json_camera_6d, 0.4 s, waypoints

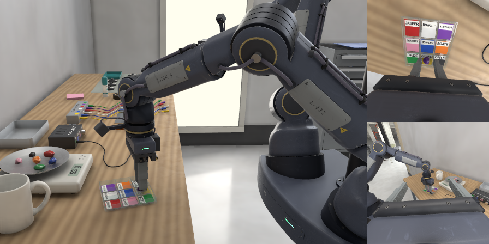R 55 -202 1020, -52 34 -79, -86 -17 49, 110. L -102 141 831, -1 95 32, -33 -31 89, 31. Camera 435, 1 -95 -32
{"right": {"position": [0.055, -0.202, 1.020], "rotation": [-0.034, -0.926, -0.375, -0.856, -0.167, 0.489], "gripper": 0.110}, "left": {"position": [-0.102, 0.141, 0.831], "rotation": [-0.945, 0.096, -0.314, -0.328, -0.310, 0.892], "gripper": 0.031}}

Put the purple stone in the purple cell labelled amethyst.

{"right": {"position": [0.055, -0.202, 1.020], "rotation": [-0.032, -0.926, -0.376, -0.856, -0.169, 0.489], "gripper": 0.110}, "left": {"position": [-0.102, 0.145, 0.833], "rotation": [-0.945, 0.095, -0.314, -0.328, -0.310, 0.892], "gripper": 0.031}}
